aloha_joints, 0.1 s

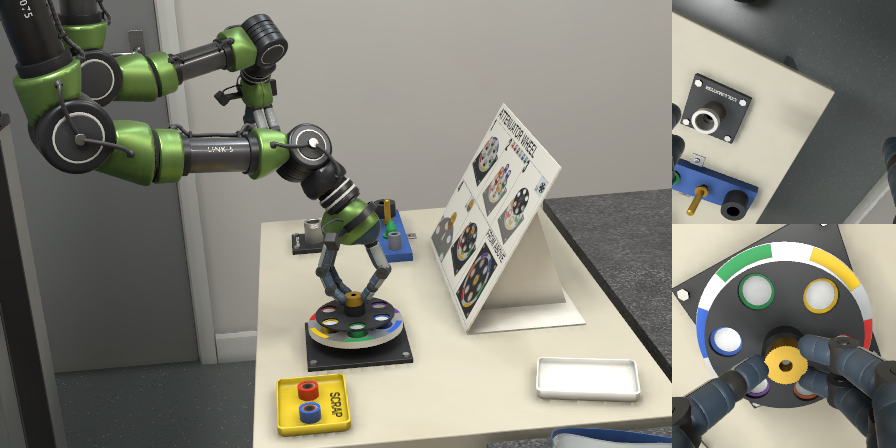R joints -27 4 77 -32 -54 -124, 499 -55 88, -1 0 -100, -96 27 1, 18, tips 0 -18 144, 12 17 146, -12 16 145. L joints 34 -11 109 -39 -91 -101, 309 457 186, 0 0 -100, -43 90 0, 126, tips 0 75 145, 12 -74 147, -12 -74 147. Torso joints 835. Base. Camera 569 -1539 743, -6 94 -34, 100 4 -7
[0.590, -0.192, 1.898, -0.688, -1.583, -1.764, 1.00, 0.000, 0.075, 0.145, 0.012, -0.074, 0.147, -0.012, -0.074, 0.147, -0.480, 0.071, 1.336, -0.560, -0.944, -2.166, 0.14, 0.000, -0.018, 0.144, 0.012, 0.017, 0.146, -0.012, 0.016, 0.145, 0.835, 0.000, 0.000, 0.000]

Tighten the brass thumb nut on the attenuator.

[0.592, -0.193, 1.899, -0.687, -1.582, -1.764, 1.00, 0.000, 0.075, 0.145, 0.012, -0.074, 0.147, -0.012, -0.074, 0.147, -0.530, 0.186, 1.193, -0.709, -1.356, -1.532, 0.02, 0.000, -0.002, 0.138, 0.012, 0.005, 0.141, -0.012, 0.005, 0.141, 0.835, 0.000, 0.000, 0.000]
